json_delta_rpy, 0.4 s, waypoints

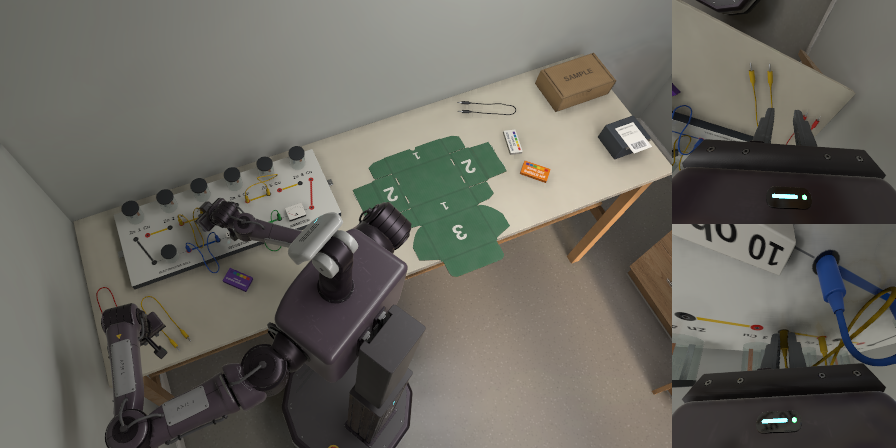R 681 -77 911, 65 0 -76, 0 100 0, 11. L 474 327 1005, 16 -4 -99, 17 99 -1, 27. Base. Camera -229 355 2612, 28 -35 -89, -78 -62 0

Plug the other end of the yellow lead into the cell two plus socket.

{"right": {"position": {"x": 0.2, "y": 0.7, "z": 3.1}, "rotation": {"roll": 0.0, "pitch": 0.8, "yaw": 0.2}, "grip": 0.00}, "left": {"position": {"x": -0.7, "y": 0.1, "z": 1.2}, "rotation": {"roll": 0.0, "pitch": -0.1, "yaw": 0.0}}}
